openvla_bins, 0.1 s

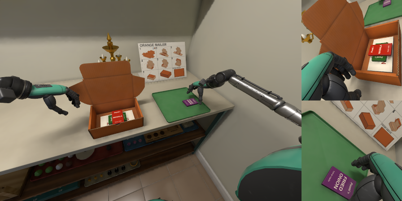R 271 -23 663, -4 76 65, -36 -62 70, 96, tips 15 -12 123, 21 102 126, 4 106 126, -12 106 121, -28 102 103. L -330 33 435, 10 73 68, -55 61 -57, 31, tips 15 -24 124, 21 -70 125, 4 -70 125, -12 -71 122, -28 -73 109. Base. Head -19 33. Camera 1287, 5 -75 -65

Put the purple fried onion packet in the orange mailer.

126 130 131 128 128 128 251 128 132 128 128 122 129 128 123 128 127 123 128 128 122 131 128 128 128 128 128 128 82 128 128 128 128 128 128 128 128 128 128 128 128 128 128 128 128 128 128 128 128
